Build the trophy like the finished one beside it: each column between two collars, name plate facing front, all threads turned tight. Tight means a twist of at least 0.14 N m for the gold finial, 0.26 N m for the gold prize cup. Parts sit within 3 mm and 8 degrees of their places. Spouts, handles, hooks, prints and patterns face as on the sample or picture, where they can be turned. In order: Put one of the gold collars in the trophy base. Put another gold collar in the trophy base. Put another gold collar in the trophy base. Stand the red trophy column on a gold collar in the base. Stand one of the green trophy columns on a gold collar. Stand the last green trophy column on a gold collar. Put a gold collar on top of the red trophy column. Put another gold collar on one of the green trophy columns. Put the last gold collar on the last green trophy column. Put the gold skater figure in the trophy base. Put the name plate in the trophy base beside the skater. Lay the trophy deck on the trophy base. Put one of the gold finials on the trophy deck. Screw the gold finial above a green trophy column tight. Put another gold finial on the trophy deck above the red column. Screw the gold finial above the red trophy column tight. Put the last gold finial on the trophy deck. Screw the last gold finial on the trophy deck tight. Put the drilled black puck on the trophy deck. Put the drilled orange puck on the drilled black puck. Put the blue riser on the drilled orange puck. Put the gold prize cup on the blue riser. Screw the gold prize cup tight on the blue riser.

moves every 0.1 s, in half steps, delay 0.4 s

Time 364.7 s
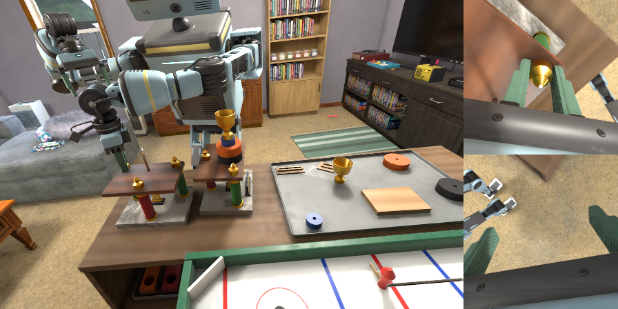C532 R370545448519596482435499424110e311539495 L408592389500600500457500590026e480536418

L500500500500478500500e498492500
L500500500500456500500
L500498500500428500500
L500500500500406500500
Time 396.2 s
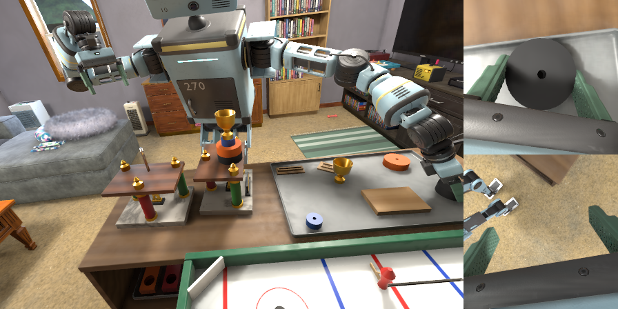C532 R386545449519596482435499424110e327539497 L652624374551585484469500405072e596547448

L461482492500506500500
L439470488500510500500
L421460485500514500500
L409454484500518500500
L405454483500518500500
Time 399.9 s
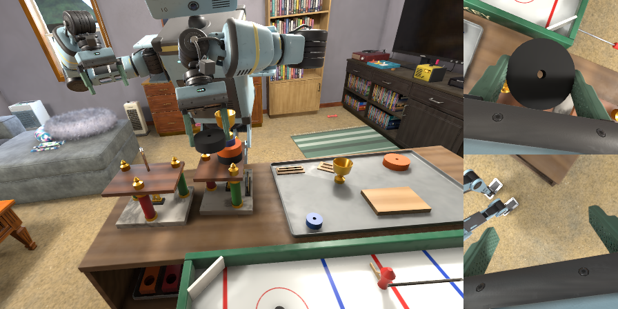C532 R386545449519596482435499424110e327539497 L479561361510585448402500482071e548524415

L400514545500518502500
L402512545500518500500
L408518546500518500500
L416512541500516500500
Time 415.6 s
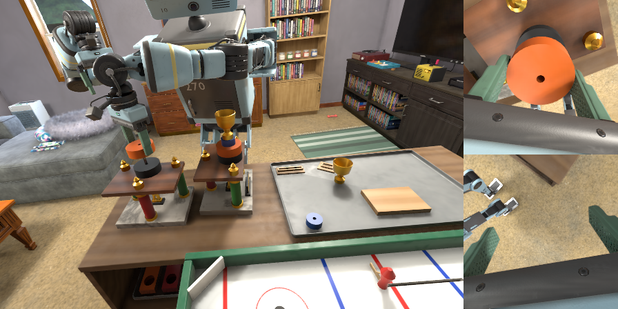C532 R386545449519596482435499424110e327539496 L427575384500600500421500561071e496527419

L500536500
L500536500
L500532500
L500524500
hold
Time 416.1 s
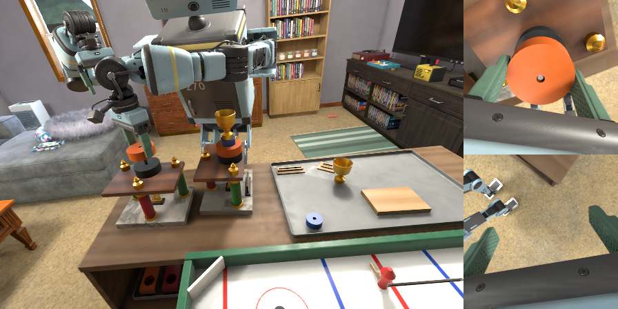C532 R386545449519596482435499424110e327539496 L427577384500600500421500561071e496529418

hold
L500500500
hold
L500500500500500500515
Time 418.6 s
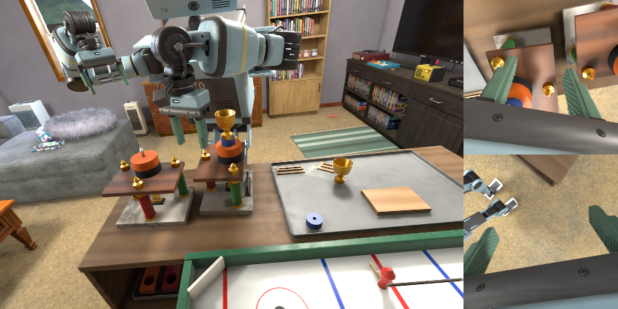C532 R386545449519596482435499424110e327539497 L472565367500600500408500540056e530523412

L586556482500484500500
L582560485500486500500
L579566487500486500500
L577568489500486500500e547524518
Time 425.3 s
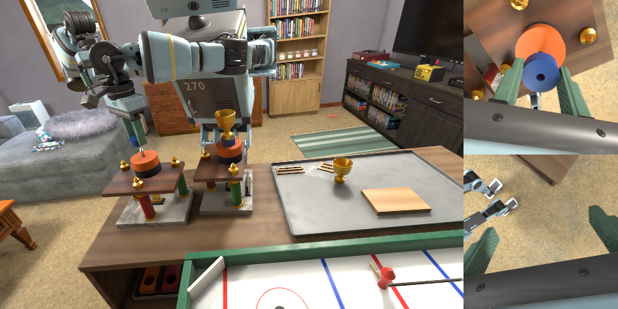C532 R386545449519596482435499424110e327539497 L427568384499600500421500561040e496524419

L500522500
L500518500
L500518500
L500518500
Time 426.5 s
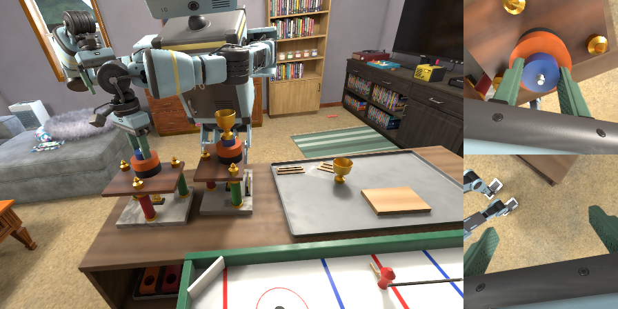C532 R386545449519596482435499424110e327539497 L427579384499600500421500561040e497530418

hold
hold
L502488500500496500500
L502470500500488500500e500476500
L510452497500480500500
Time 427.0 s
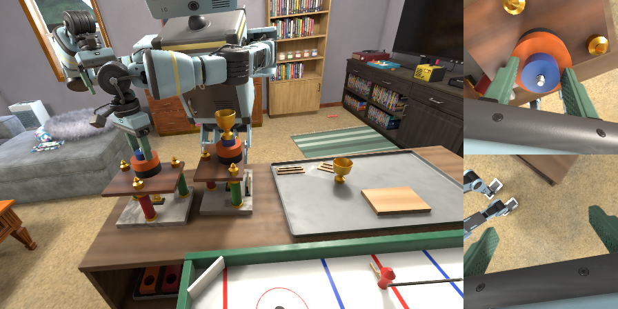C532 R386545449519596482435499424110e327539497 L427579384499600500421500561052e497530418

L523442492500470500500
L543446486500466500500
L562460479500464500500
L577474475500464500500
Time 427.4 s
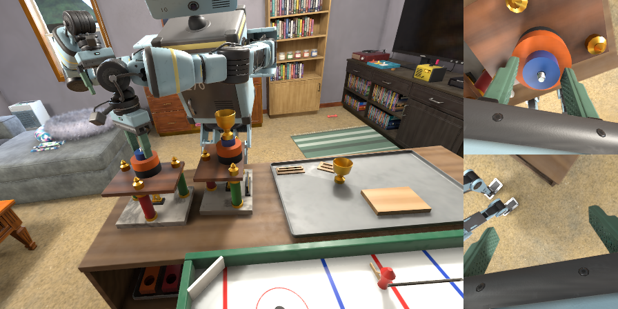C532 R386545449519596482435499424110e327539497 L427576384499600500419500558052e497528418

L587484474502464500500e578490483
L589490476502464500520
L588492478500464500500
L588496482500464498500
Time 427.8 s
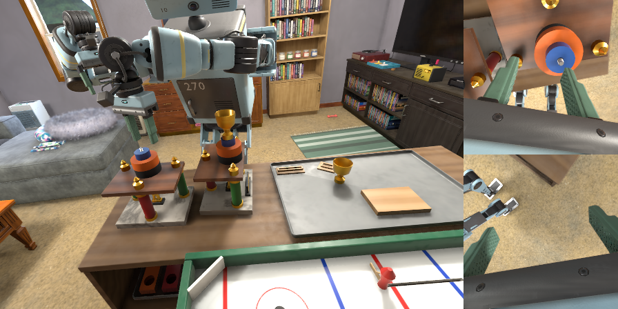C532 R386545449519596482435499424110e327539497 L436566381499600499407500537052e504523416

L588496482500464498500
L588500486500464500500e576500501
L587504488500464500500e576500505
L587506492500464500500e576504509
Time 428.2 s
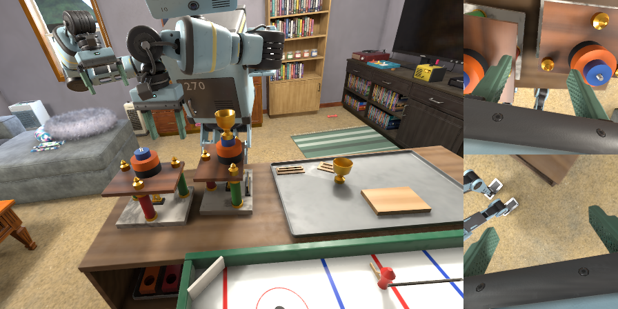C532 R386545449519596482435499424110e327539497 L455563376499600500401499511072e522522413

L585506496500464500500e573506513
L585512498502464500500e573508517
L586514500502464500500
L586518502500464498500
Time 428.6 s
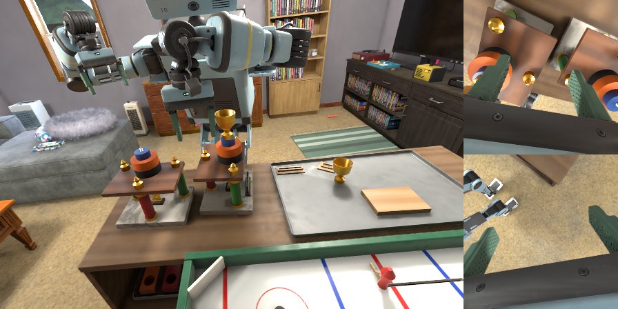C532 R386546449519596482435499424110e327539497 L474563373499600499401499483072e539522413

L584520504500464498500
L582522507500464500500
L583526511500464500500
L583528513500464500500
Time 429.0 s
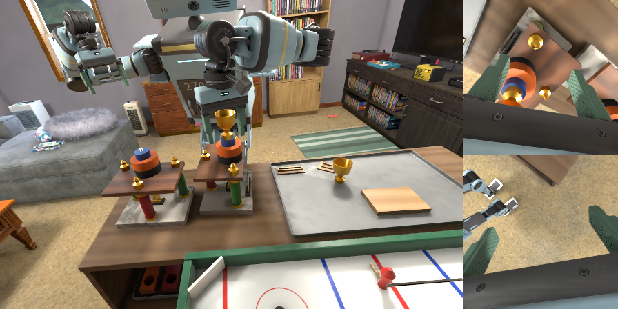C532 R386545449519596482435499424110e327539497 L492565372499600500409499458072e555524417

L583530515502464500500e561510538
L581532519502464500500e562508544
L580536521500462500500
L580538523500464500500
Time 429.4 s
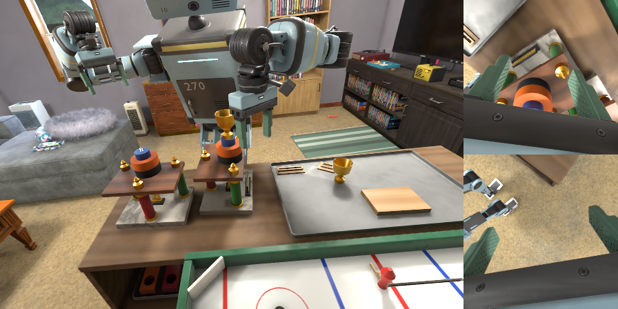C532 R386545449519596482435499424110e327539497 L510570374500600499424499435072e569528423

L580540527500464500500
L580544529500464500500
L580546529500464498500
L580546529502464498500
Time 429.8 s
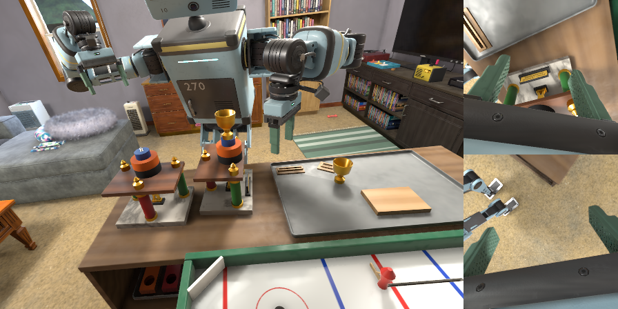C532 R386545449519596482435499424110e327539496 L528577378499600500445499416072e583530432

L580544529500464500500
L580544531500464500500
L582544531500464500500
L580544529500464500500
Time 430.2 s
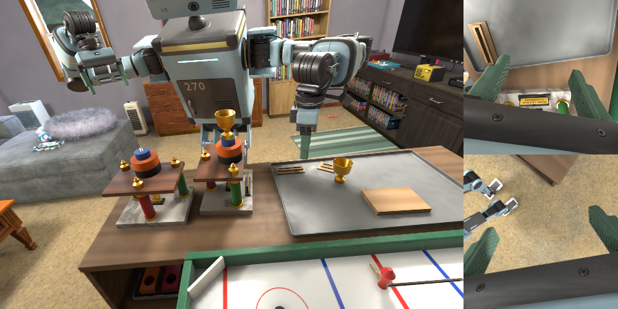C532 R386545449519596482435499424110e327539496 L545586384500600499469499405072e594534444

L576542529500466500500
L564536524500470500500
L551528519500476500500
L531518511500486500500
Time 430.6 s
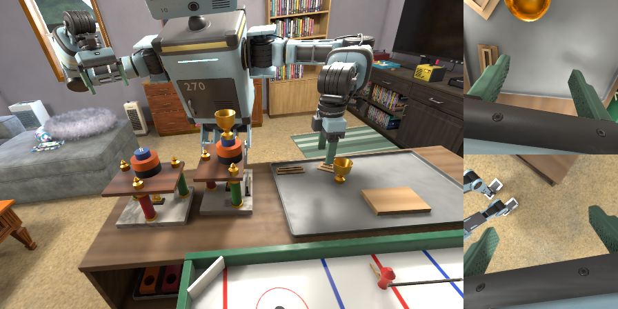C532 R386545449519596482435499424110e327539496 L563596391500600500496500400072e602536457

L514508505
hold
hold
hold
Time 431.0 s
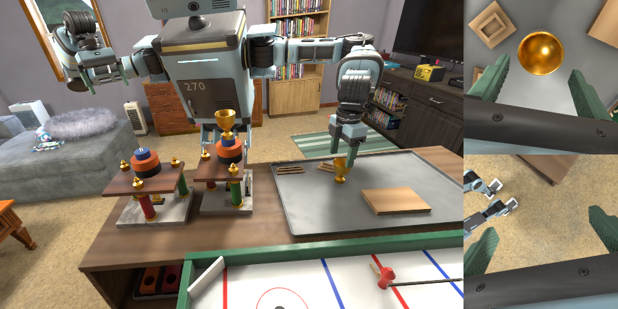C532 R386545449519596482435499424110e327539496 L577604396500600500519500402072e607535466

hold
hold
L498498498
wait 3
L500516502
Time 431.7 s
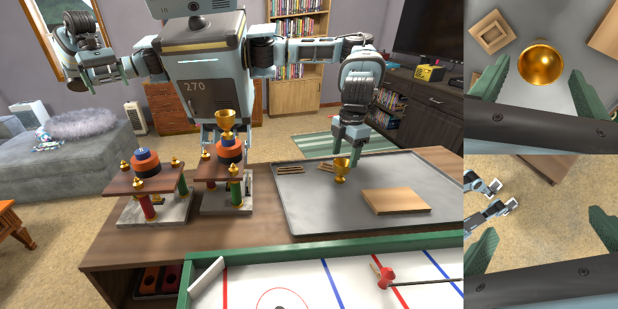C532 R386545449519596482435499424110e327539496 L579605396500600500521500402072e607535467

L500532502500498500500
L500538500
L500534500
L500522500
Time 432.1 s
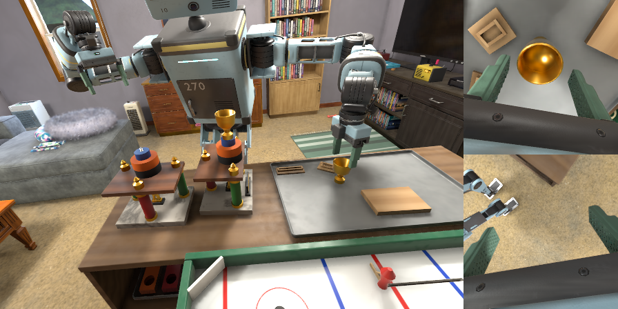C532 R386545449519596482435499424110e327539496 L578605396500600499521499402072e607535467

hold
hold
L500500500500500500481
hold
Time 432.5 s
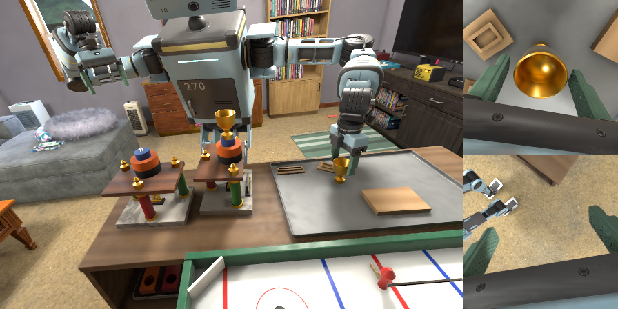C532 R386545449519596482435499424110e327539496 L578612396500600500522500402072e606536466

L500502500
hold
hold
hold
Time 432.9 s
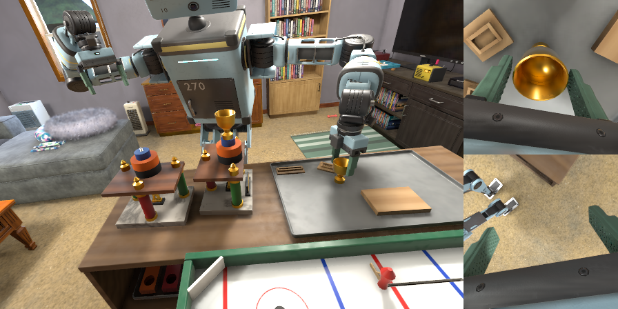C532 R386545449519596482435499424110e327539496 L578613396500600500522500402059e606537465

L500482500500494500500
L498460500500484500500
L490436495500474500500
L479426492500468500500
L461430484500466500500
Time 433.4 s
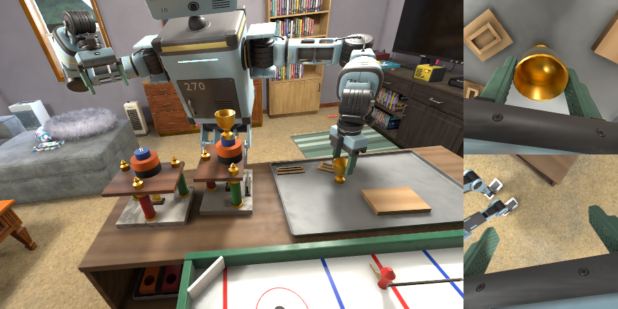C532 R386545449519596482435499424110e327539496 L578613396500600500522500402057e606537465

L446440477500464500500e485492461
L430450472502464500500
L421456467500464500500
L418462469500464500500
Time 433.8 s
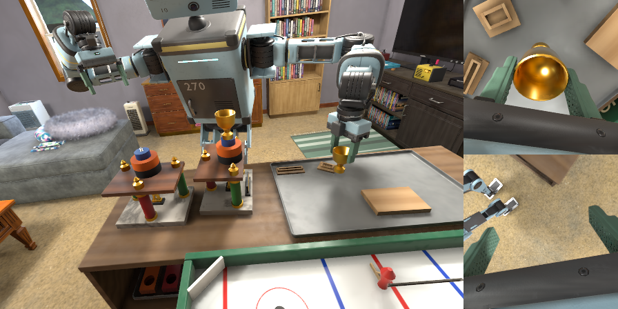C532 R386545449519596482435499424110e327539496 L575599395500600499541499409057e607535466

L419458467500462500500
L419458467500462500500
L417460466500464500500
L417460466500464502500e449484439
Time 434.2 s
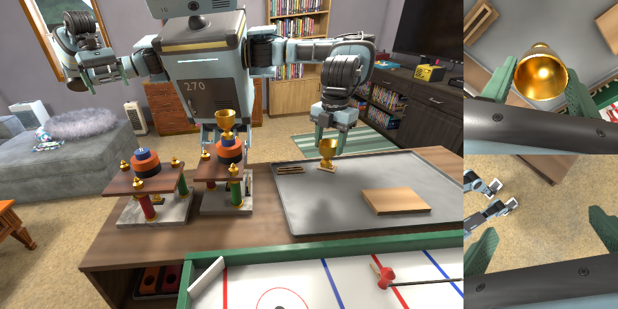C532 R386545449519596482435499424110e327539497 L560589389500600500564500423057e602534456

L416460468500464502500e447480443
L418462473498462500500e445482447
L418464475498462500500e440484448
L418466477500464500500e438484452
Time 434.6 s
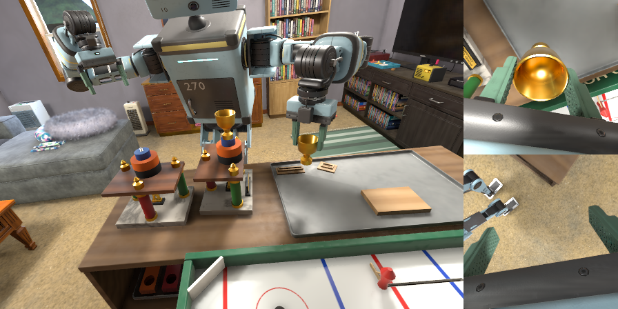C532 R386545449519596482435499424110e327539497 L542580382500600500582500443057e593533442

L415468480500464500500e434484454
L415468482500464500500e437482462
L415472486500464500500
L417472489500464500500
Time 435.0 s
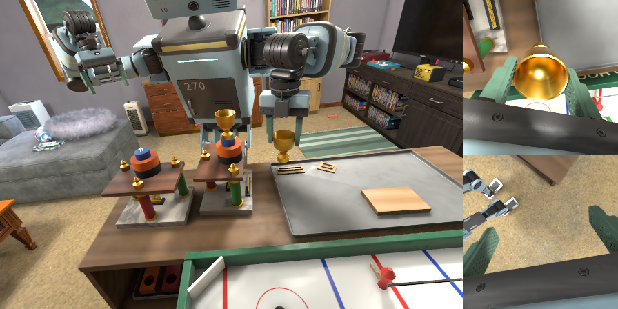C532 R386545449519596482435499424110e327539496 L524573376500600500595500468057e581529430

L416474493500464500500
L414474494498464502500
L414476498498464502500
L413480502500462500500e429482484
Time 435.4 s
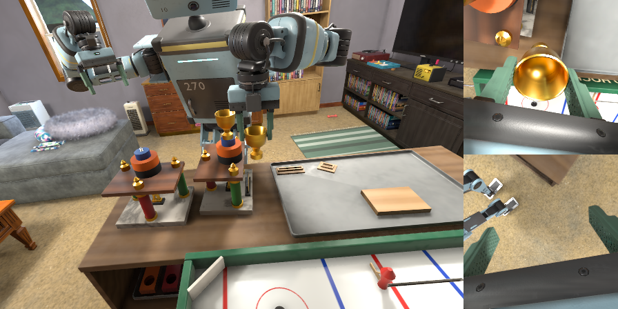C532 R386545449519596482435499424110e327539497 L506566372500600500600500495057e566526421

L413482504500462500500e423478485
L413482506500464500500e423482489
L413484508500464500500e422486493
L413488512498464500500e424488497
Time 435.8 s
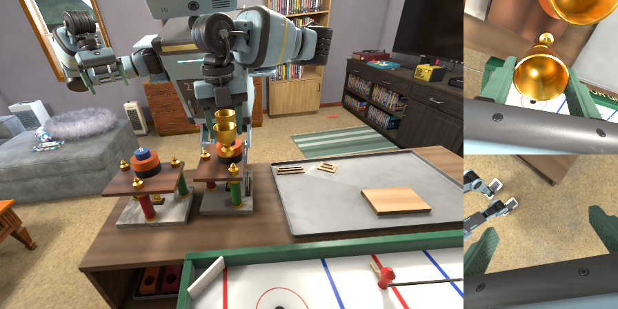C532 R386545449519596482435499424110e327539497 L487561371500600500598500522057e551523416

L412488516498464500500e424488501
L412490518500464500500e425488507
L412492520500464502500
L409490524498464502500
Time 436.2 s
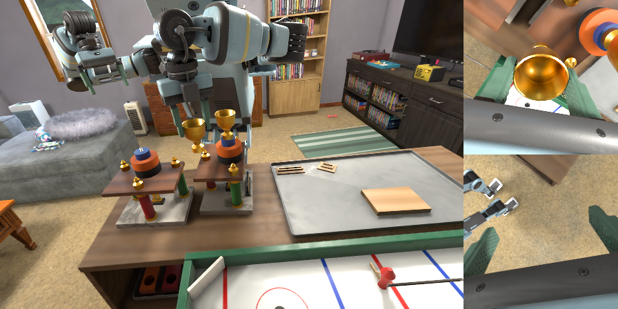C532 R386545449519596482435499424110e327539497 L469558373500600500588500548057e534519413

L411492526500464500500
L415496529500464500500
L421498529500468500500
L436500524500474500500
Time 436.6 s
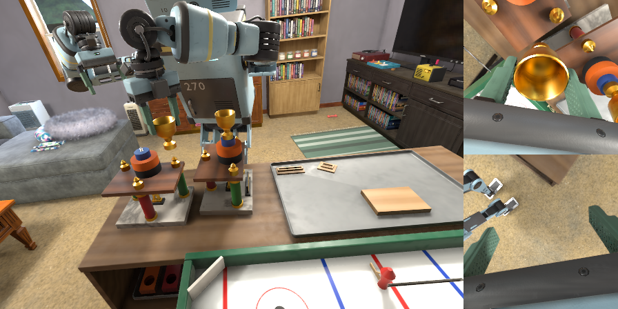C532 R386545449519596482435499424110e327539496 L449556377500600500572500570057e517517414

L454500518500482500500
L477498508498490502500
L494498501
L500498500500500500500
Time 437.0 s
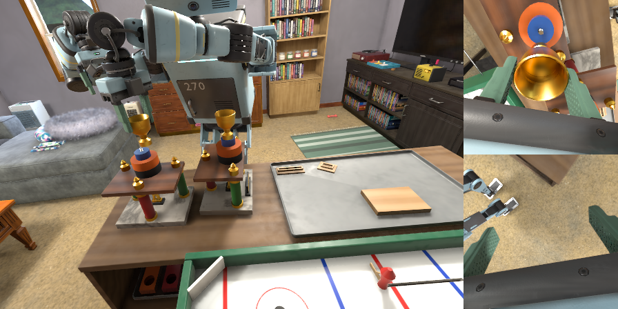C532 R386545449519596482435499424110e327539496 L432555383500600500552500585057e500516419

hold
hold
L502512500
L504522500
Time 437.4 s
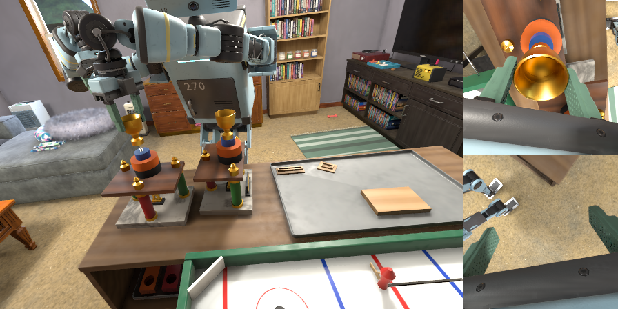C532 R386545449519596482435499424110e327539496 L427556384500600499546501589057e494516421

L502524500502500500500e506508497
L500518500e502502498
L500510500
L500504500500504500500
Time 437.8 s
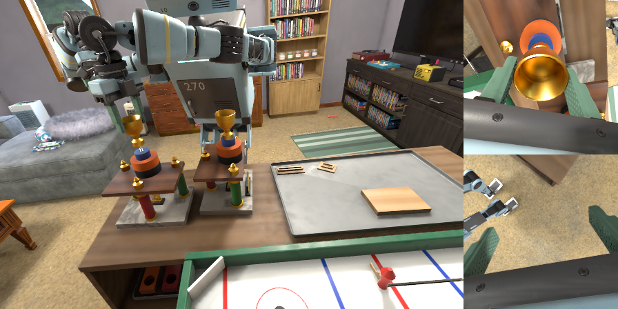C532 R386545449519596482435499424110e327539497 L427557385500600500547500588057e493517421

L500500500500522500500
L500500500500546500500
L500500500500574500500
L500500498500596500500
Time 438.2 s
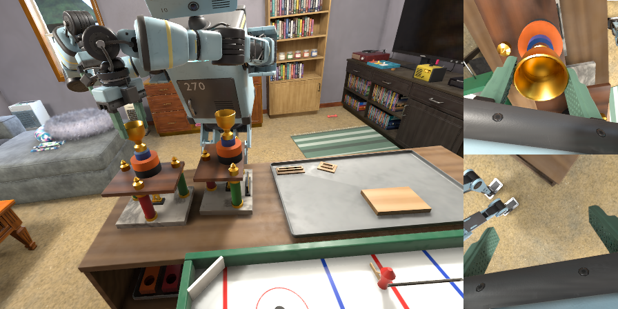C532 R386545449519596482435499424110e327539496 L427561384500600501547500588057e494518421

L500500498500606500500e502500502
L500500498500608500500
L498500500500608500500
L498500500500608500500
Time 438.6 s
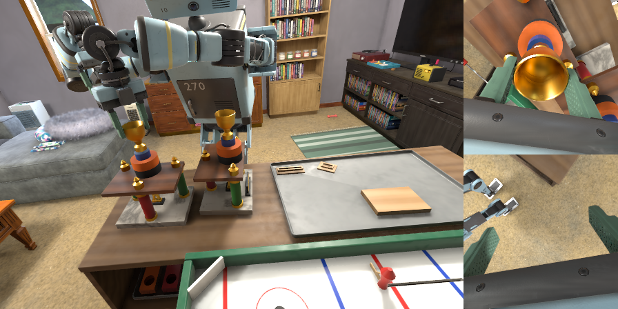C532 R386545449519596482435499424110e327539496 L427561384500600500578500562057e494519420

L498500500500608500500e500500500
L498500500500608500500
L498500500500608500500
L498500500500610500500e500500500
